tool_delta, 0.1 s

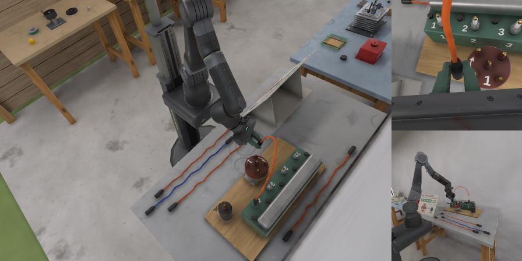R 138 926 582, 62 75 -22, -46 13 -88, 19. Base. Camera 1976, -11 80 59, 99 14 0

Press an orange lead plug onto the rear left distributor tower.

R522521512497513492481 B500500500
